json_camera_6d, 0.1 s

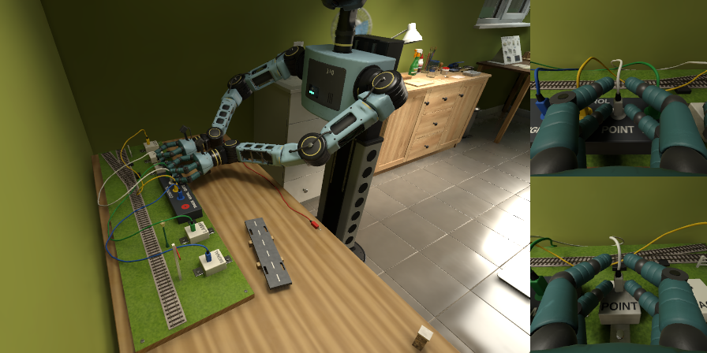R -390 -71 1054, -86 38 -35, -50 -47 73, 12, tips 19 -15 131, 19 13 131, -19 15 131, -19 -15 131. L -307 -11 951, -86 37 -36, -51 -47 73, 11, tips 19 15 131, 19 -13 131, -19 -15 131, -19 15 131. Base. Camera 605, 3 -84 -55
{"right": {"position": [-0.390, -0.071, 1.054], "rotation": [-0.108, -0.801, -0.589, -0.504, -0.467, 0.726], "gripper": 0.012, "thumb": [0.019, -0.015, 0.131], "index": [0.019, 0.013, 0.131], "middle": [-0.019, 0.015, 0.131], "ring": [-0.019, -0.015, 0.131]}, "left": {"position": [-0.307, -0.011, 0.951], "rotation": [-0.103, -0.804, -0.586, -0.505, -0.466, 0.727], "gripper": 0.011, "thumb": [0.019, 0.015, 0.131], "index": [0.019, -0.013, 0.131], "middle": [-0.019, -0.015, 0.131], "ring": [-0.019, 0.015, 0.131]}, "base": [0.000, 0.000, 0.000]}

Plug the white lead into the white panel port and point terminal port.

{"right": {"position": [-0.380, -0.077, 1.056], "rotation": [-0.110, -0.800, -0.590, -0.505, -0.467, 0.726], "gripper": 0.020, "thumb": [0.019, -0.018, 0.131], "index": [0.019, 0.018, 0.131], "middle": [-0.019, 0.018, 0.132], "ring": [-0.019, -0.018, 0.131]}, "left": {"position": [-0.298, -0.016, 0.953], "rotation": [-0.101, -0.805, -0.584, -0.502, -0.465, 0.729], "gripper": 0.019, "thumb": [0.019, 0.017, 0.131], "index": [0.019, -0.017, 0.131], "middle": [-0.019, -0.018, 0.131], "ring": [-0.019, 0.018, 0.131]}, "base": [0.000, 0.000, 0.000]}
